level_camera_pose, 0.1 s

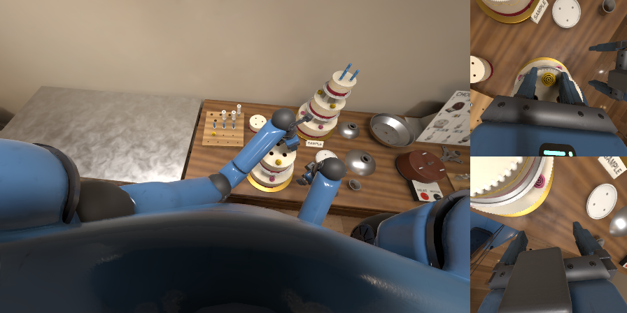R 335 688 230, 11 97 23, 79 -22 57, 94. L 251 609 350, 42 90 12, 27 0 -96, 44. Base. Camera 854, 0 90 43, 100 0 0
R584672308511597523579478557094 L563652337542590512527500404044 B500500500

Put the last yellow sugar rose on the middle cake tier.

L561650338
